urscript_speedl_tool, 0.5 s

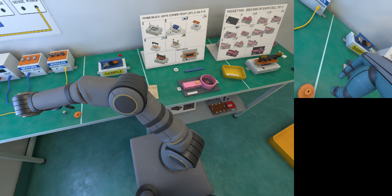R -339 510 289, 0 100 0, 23 0 97, 11, tips 13 23 104, 13 56 105, 5 37 63. Base. Camera 600, 0 84 54, 100 0 0

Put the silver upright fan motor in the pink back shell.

speedl(in_tool([0.000, 0.001, 0.000, 0.00, 0.00, 0.00]), a=5)
rq_move(219)
set_thumb([0.000, 0.000, 0.000])
set_index([0.000, 0.000, 0.000])
set_middle([0.000, 0.000, 0.000])
set_base([0.018, 0.156, 0.002])
